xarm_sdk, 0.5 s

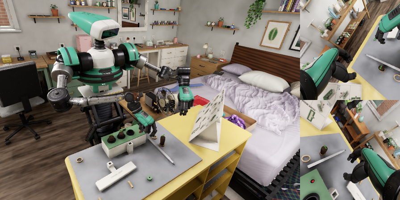R 532 28 978, 0 -1 -100, 87 49 0, 44, tips 15 17 124, 24 76 126, 6 76 125, -10 40 66, -22 39 59. L 578 225 1077, 0 1 -100, -87 50 0, 41, tips 15 -19 125, 24 -75 125, 7 -75 126, -10 -40 66, -22 -39 60. Base. Camera 1116 -424 1583, -69 54 -48, 59 80 6
right.set_servo_cartesian([531.7, 27.9, 978.1, -179.8, 0.5, 119.2])
right.set_gripper_position(389)
right.move_thumb(15.2, 17.2, 124.2)
right.move_index(24.0, 76.5, 125.6)
right.move_middle(6.0, 75.8, 125.3)
right.move_ring(-9.7, 39.9, 66.0)
right.move_little(-21.7, 39.4, 59.4)
left.set_servo_cartesian([578.4, 225.3, 1076.8, 179.8, 0.4, -119.8])
left.set_gripper_position(364)
left.move_thumb(14.7, -19.0, 124.7)
left.move_index(23.5, -75.0, 125.0)
left.move_middle(6.6, -75.2, 125.6)
left.move_ring(-9.7, -39.9, 66.0)
left.move_little(-21.6, -39.3, 59.6)
base.move(0.0, 0.0, 0.0)

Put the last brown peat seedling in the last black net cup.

right.set_servo_cartesian([531.2, 140.0, 933.0, -180.4, 0.7, 119.2])
right.set_gripper_position(387)
right.move_thumb(15.4, 17.1, 124.2)
right.move_middle(5.9, 75.9, 125.2)
right.move_ring(-9.7, 39.8, 66.0)
right.move_little(-21.5, 39.4, 59.5)
left.set_servo_cartesian([604.0, 275.9, 1077.0, 179.5, 0.2, -119.7])
left.move_thumb(14.6, -19.1, 124.7)
left.move_ring(-9.7, -39.8, 65.9)
left.move_little(-21.5, -39.3, 59.7)
base.move(0.0, 0.1, 0.0)
